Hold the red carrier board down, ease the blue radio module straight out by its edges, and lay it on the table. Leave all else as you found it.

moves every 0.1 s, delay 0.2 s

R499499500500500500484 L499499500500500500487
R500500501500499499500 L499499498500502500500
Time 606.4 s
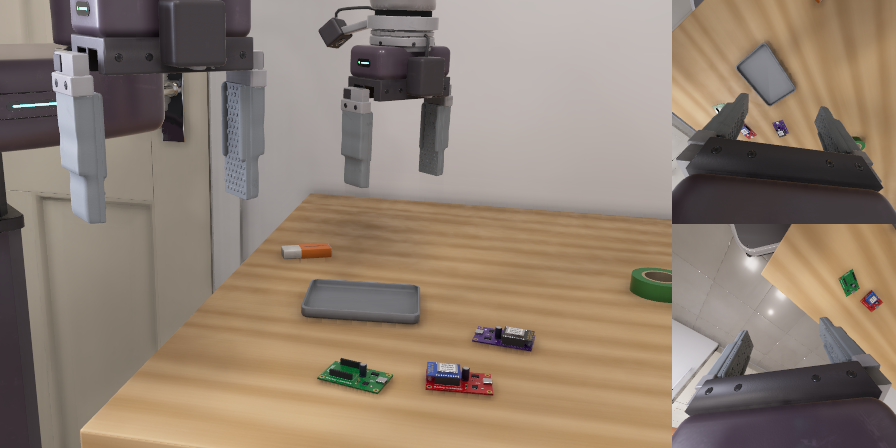C517 R475531366501600500578499562094e421431379 L515544440499600500578501562094e482425445

R503502504499498497500 L500500495500506500500
R508505508498495494500 L503501489500514499500
R515509512498492491485 L506501482500523499488
R522513518497489488500 L509503473500534499500
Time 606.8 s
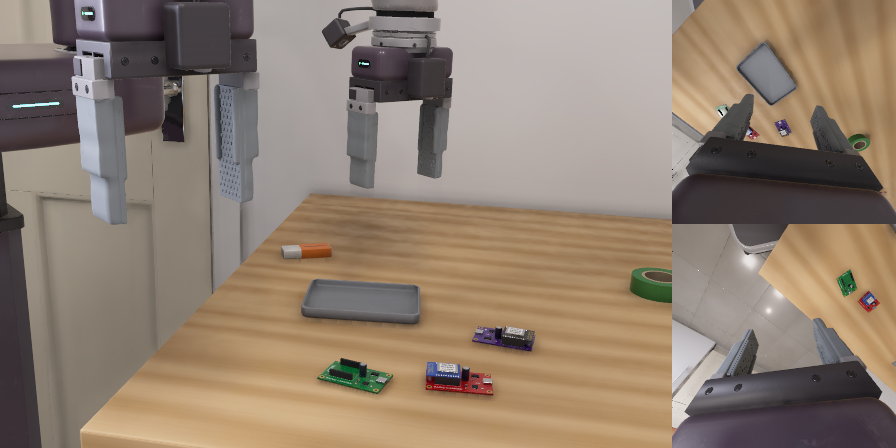C517 R476532367503600499577498564078e421431380 L516544439499600500582501557081e482426445

R529518522495486484484 L512505465500543500487
R533520525495484481500 L514506461499548499500
R533521526495483481500 L515507460499549499500
R524514520496487485500 L510505470499537499500
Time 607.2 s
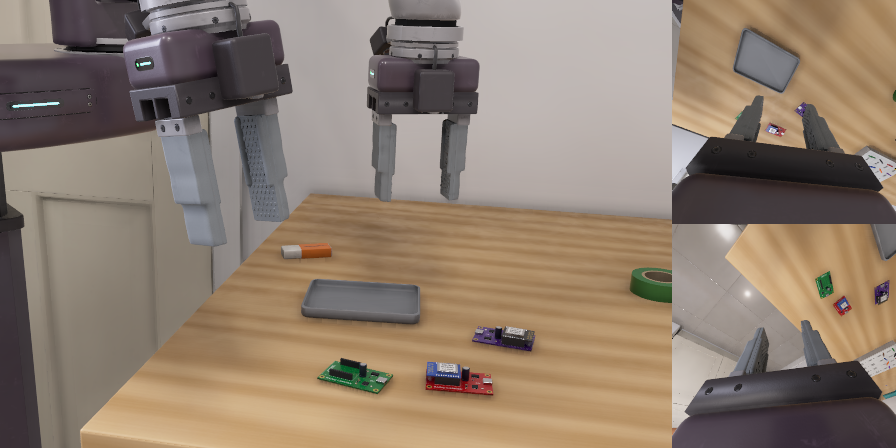C517 R487538374522597496563489577047e424434384 L521546427499600501600501508056e485429439

R511506510 L504502486499518499500
R501500503
hold
R498498501500500499500
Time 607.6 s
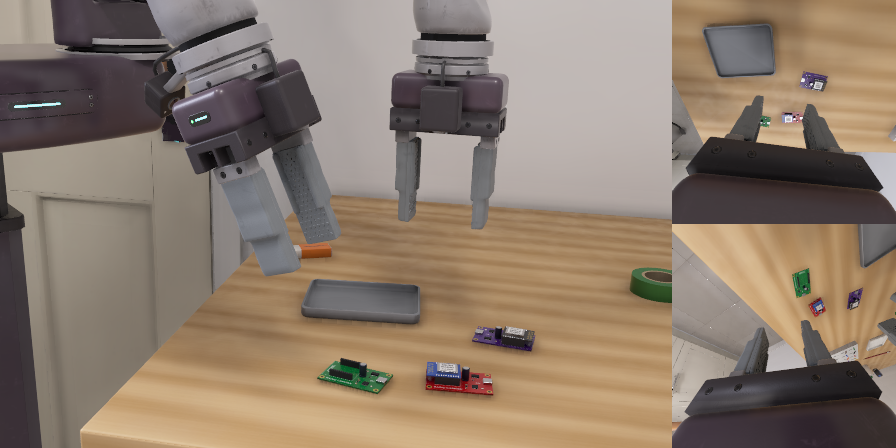C517 R496544380538592496550484585047e427439387 L525549417500600500594500466056e489432432

R499499500
L499499499
hold
R501500502499499499485 L499500498500503500488
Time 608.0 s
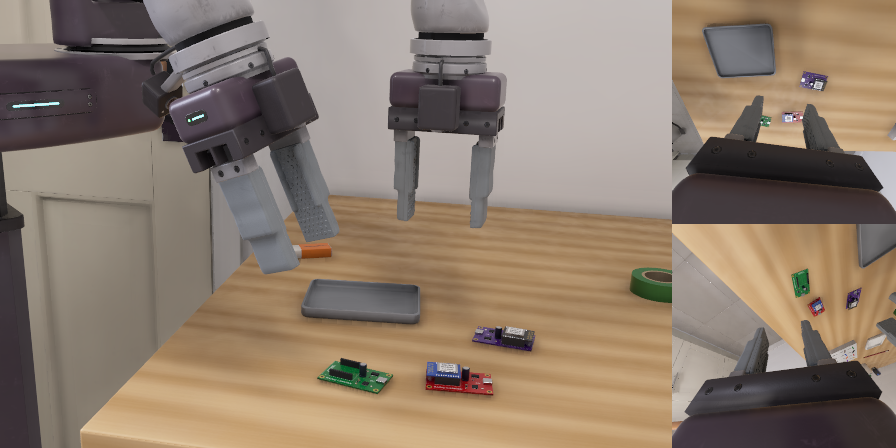C517 R496543381539592496549483585047e427438387 L525548417501600500594499466056e489432432

R504503505499497497500 L501501494500508500500
R507505506498496495500 L503502490500513500500
R508506507499495494500 L503502488500514499500
R509506509499494494500 L503502489500514499500
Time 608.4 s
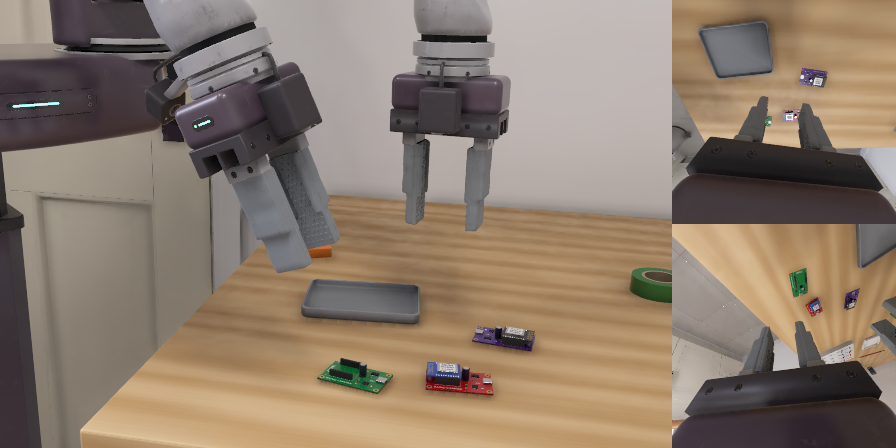C517 R497544382541591496547483587032e428439388 L525549415500600500591500459044e489433431

R508505507498495494500 L503502489500514499500
R508505506497496494500 L503502489500514500500
R514509510496494491500 L505504483500522499500
R523517517494490486500 L509510473500536499500
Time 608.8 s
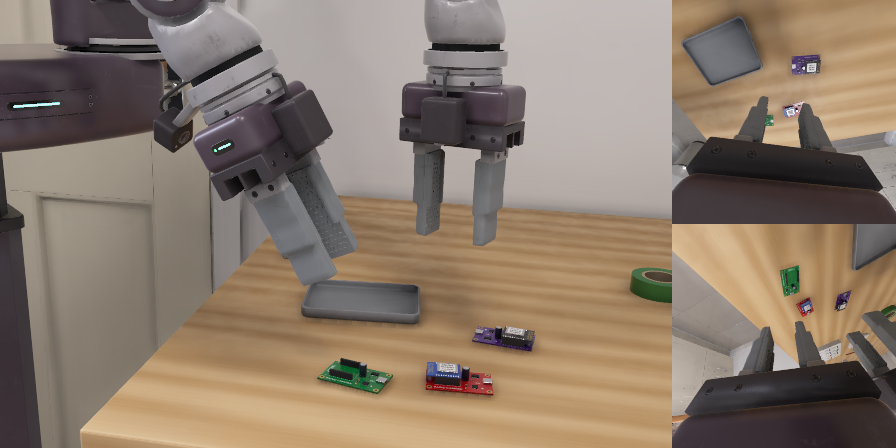C517 R501547385549587497539482590032e430442389 L527550410501600500581499441044e490435428

R529522520492488483500 L512515467501544499500
R528524519491489483500 L512518468501545499500
R525522515490491484500 L509520473500541498500
R519520510489494487500 L506520481500535498500
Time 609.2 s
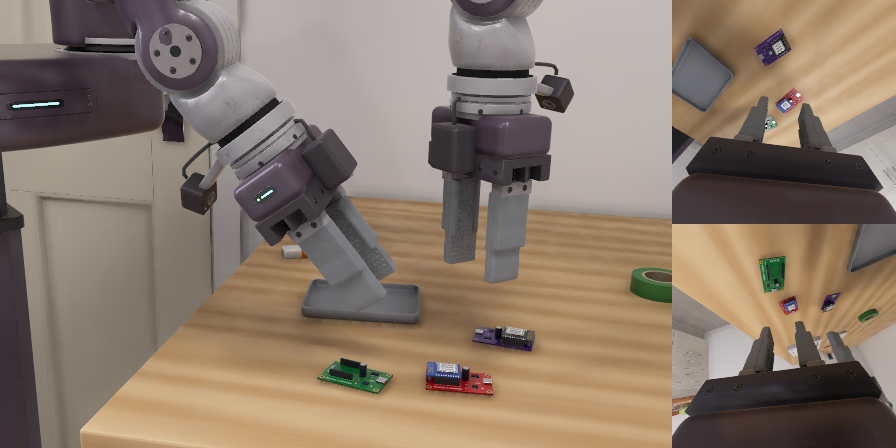C517 R512555391565576497522484596032e435452392 L532556399501600500541500409044e494441422

R513516505490496490500 L503517489500527499500
R508511502492498493500 L501513495500519499500
R504507500494500496500 L500508498499512499500
R502503500 L499503499499506499500
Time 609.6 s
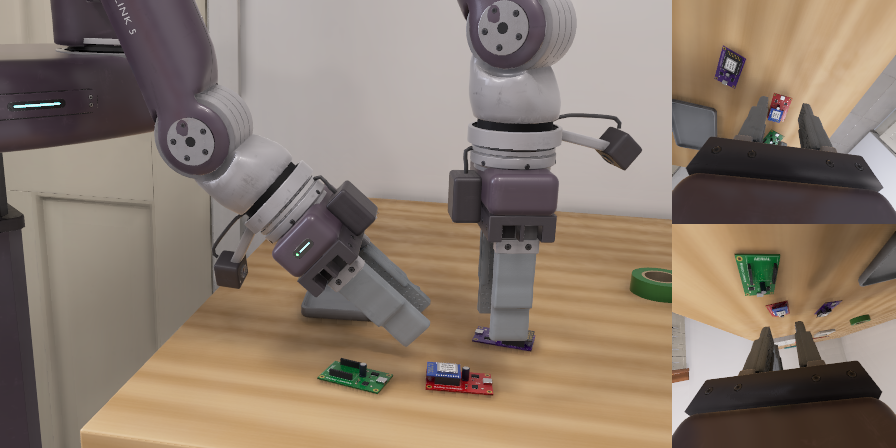C517 R520563394576564493513496599032e440465396 L535564392502600500495500400044e497450415

R500500500499500499500 L499500500
hold
Re512496502 L499499500
Le501501500
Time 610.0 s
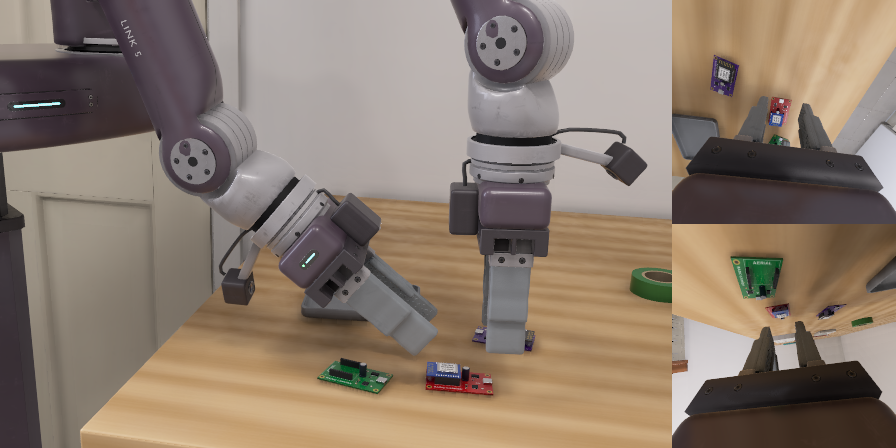C517 R521565394578562490513500599032e441469398 L535566392502600499487500401044e498452415

hold
hold
hold
hold
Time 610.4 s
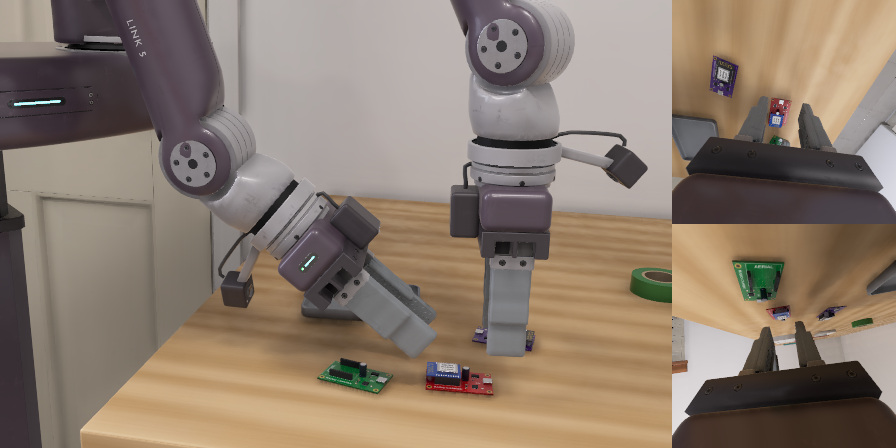C517 R521565394578562490513500599032e444468398 L535566392502600499487500401044e498452415

hold
Re509498502
Re509498502
R497498500 L497498501
Re508497502
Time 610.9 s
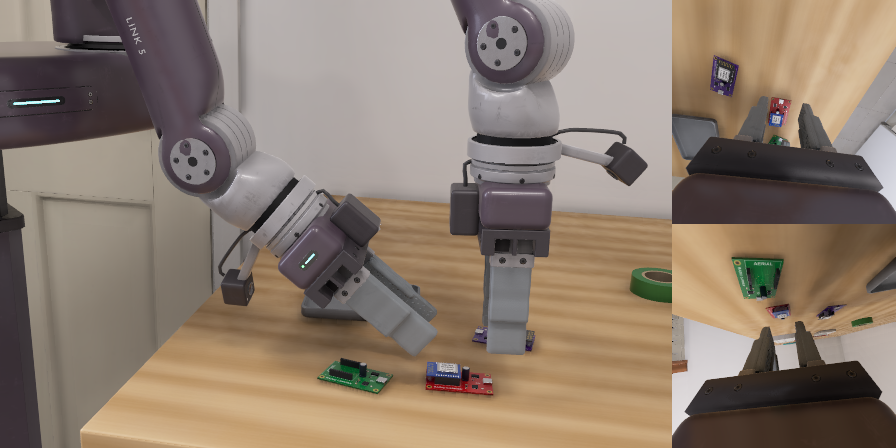C517 R521565394578562490513500599032e444468398 L535566392502600499487500401044e498452415

L498498500
Re509498502
Re509498502
hold
hold
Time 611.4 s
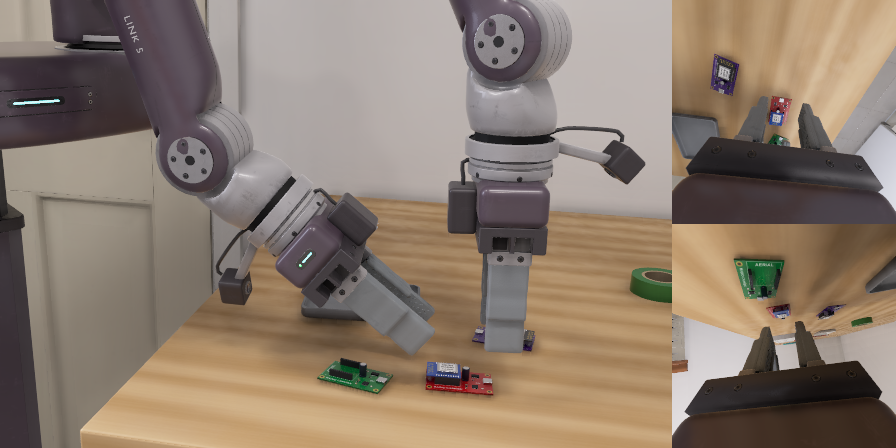C517 R521565394578562490513500599032e444467398 L534566392502600499487500401044e498452415

R499500500 L498502501500500500483
R501501500 L497506501
R503502500 L497511502
R504504499 L497515502
R505505499 L497517502
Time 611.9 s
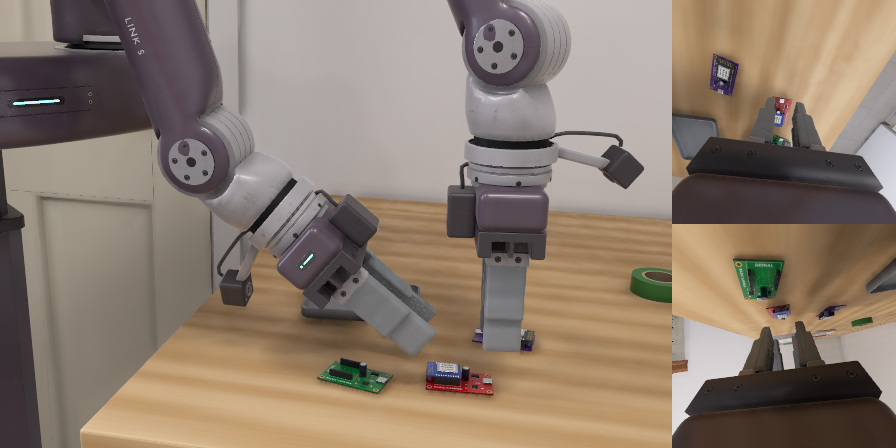C517 R521565394578562490513500599032e444468398 L534567392502600499487500401027e498452415

R506505499 L497516501
R506506499 L498511500
R507505499500501499500 L498507500
R507505499 L498504500
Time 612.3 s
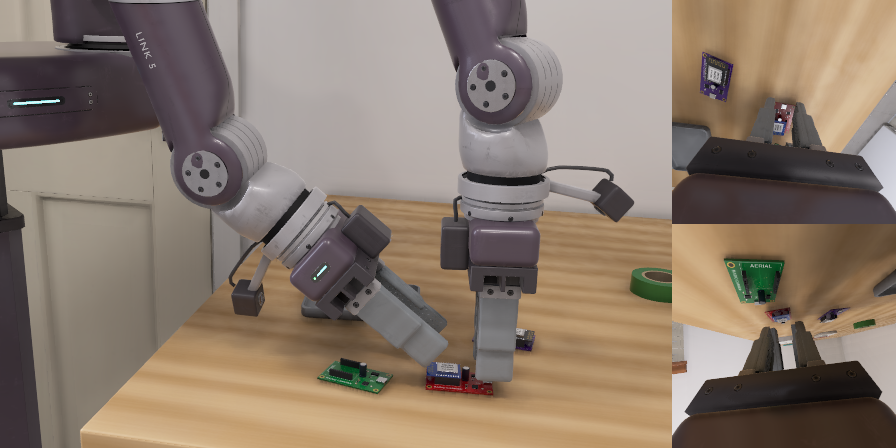C517 R524567394578562490513500599032e445471398 L533574393502600499487500401027e500457414

R506504499 L498504501
R505502499 L498505501
R503501499 L497508501
L496510502
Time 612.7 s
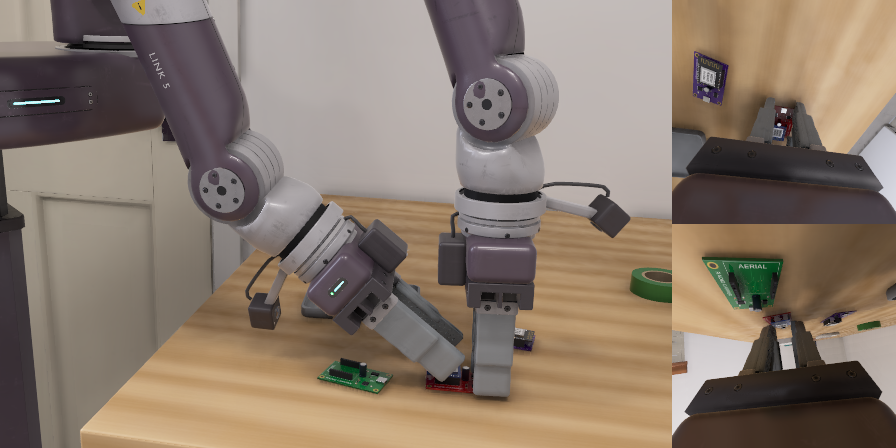C517 R527570393578561490514500599032e446475397 L533576393502600499487500401027e500459413

L496513502
R500500499 L496514502
L496515502
hold
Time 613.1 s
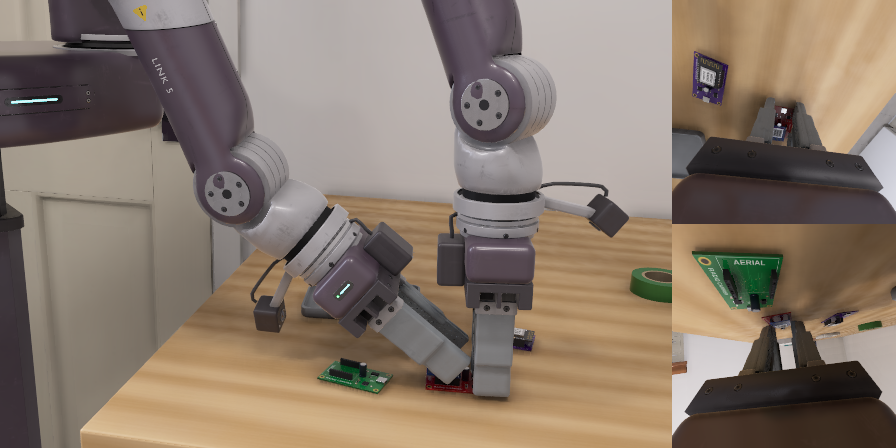C517 R528570393578561490514500599032e446477397 L533577393503600499487499401027e501460413

hold
R501500500
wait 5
R502500498
hold
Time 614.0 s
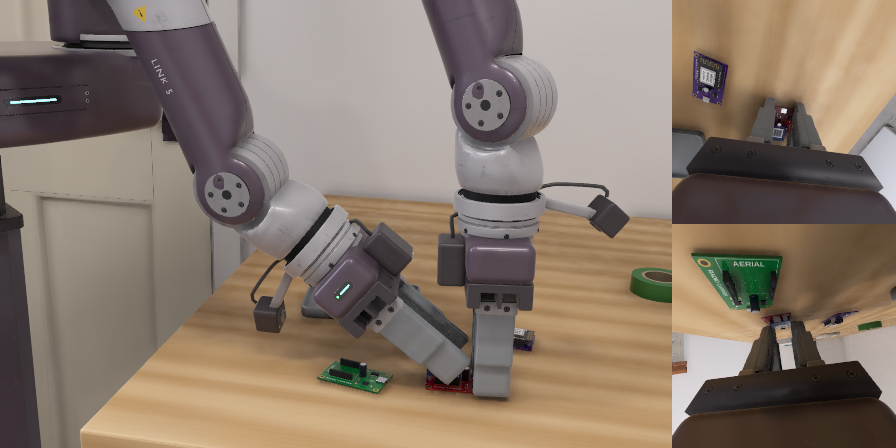C517 R528570393578561490514500599032e446477397 L533577393502600499487500401027e501460413

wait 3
R501500499
hold
hold
R500500499
hold
R500500499500500500481
hold
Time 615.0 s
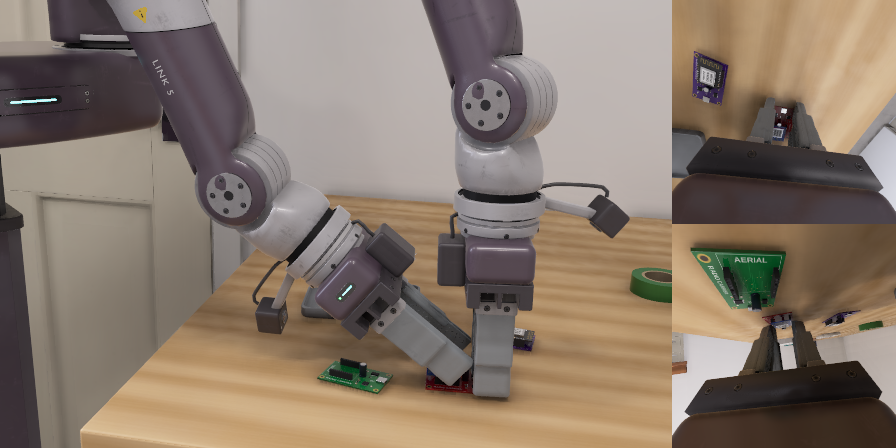C517 R529570393578561490514500599032e446477397 L533577393502600499487500401027e501460413

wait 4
R501499499
hold
R501498499
R501497499
R501496499
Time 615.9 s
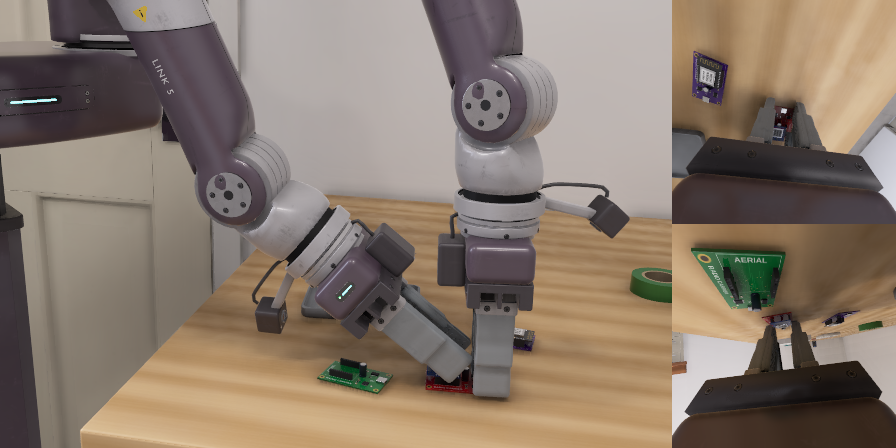C517 R528570393578561490513500599023e446477397 L533577392502600499487499401027e501460413

hold
R501494499
R501493499
R501493499
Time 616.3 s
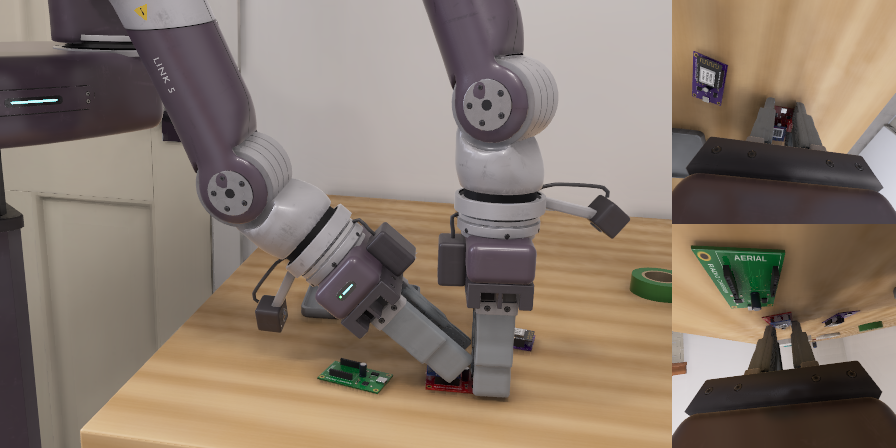C517 R529570393578562490513500599023e446477397 L533577392502600499487499401027e501460413

R501492499
R501495499
R501498499
hold
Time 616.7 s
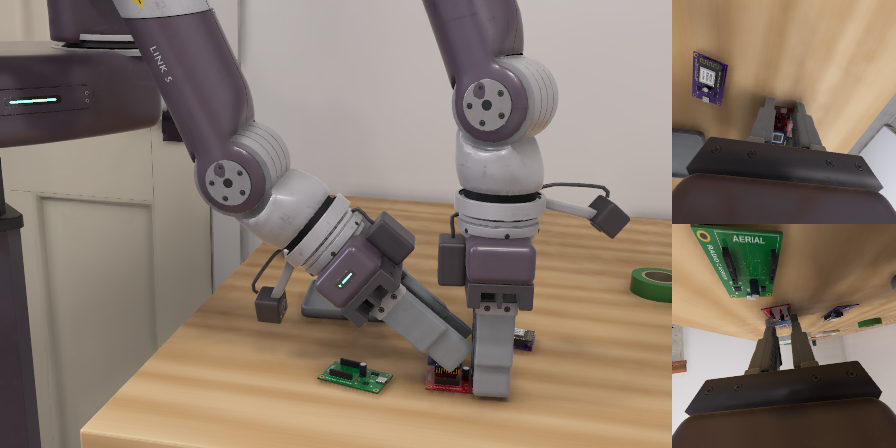C517 R528568393578561490513500599023e446475397 L533577392502600499487499401027e501460413

hold
hold
R498499500 L496512502
R497497500 L497509502
R494497500 L498506502
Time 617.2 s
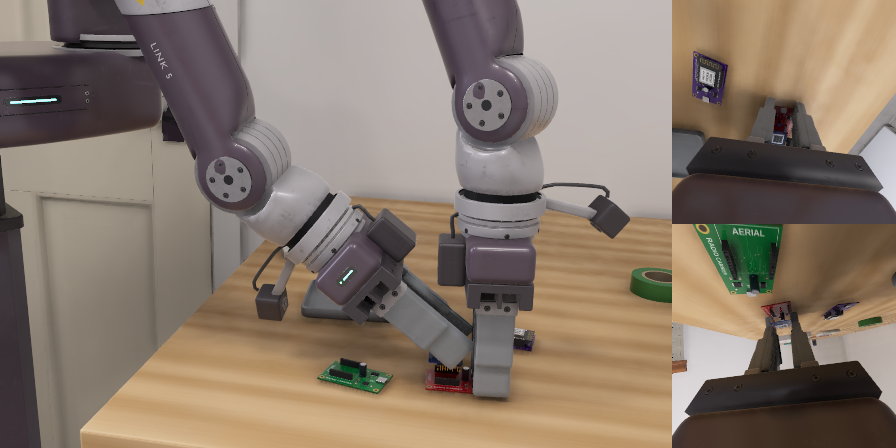C517 R529567393578561489514500599023e446474397 L533577392502600499487500401027e501460413

R493496501 L499501501
R494498501 L499497501
L499492501
L499488500
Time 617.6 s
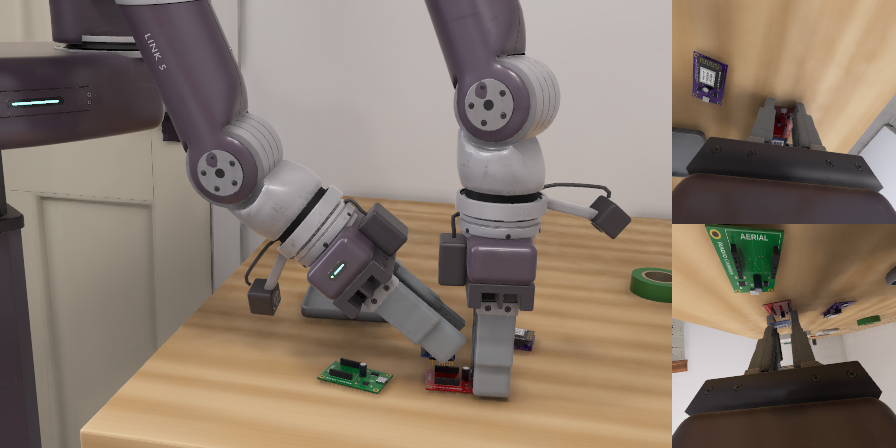C517 R527566393578561490514499599023e445472397 L533576392502600500487500401027e501460413

R498499499 L499485500
R501501495 L500482500
R504502489 L503478499
R501500481 L503477499
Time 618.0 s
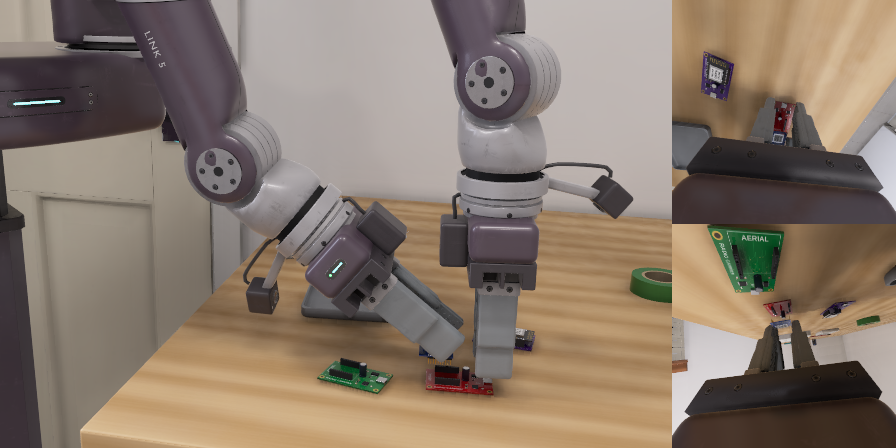C517 R527566393578561489514500599023e445471397 L533572393502600499487500401027e499456414

R498497475500500500500 L503478500
R496501473 L502482500
R497507476 L501486500
R498511485 L500491500
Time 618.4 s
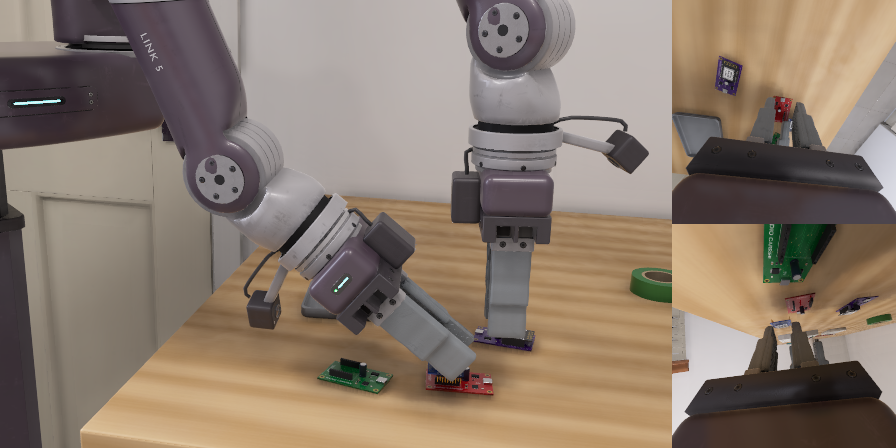C517 R527566384578562490513500599023e445472392 L535563392502600499487499401027e498450416

R498510495
R498507499
R499503500 L499499500
R498502500
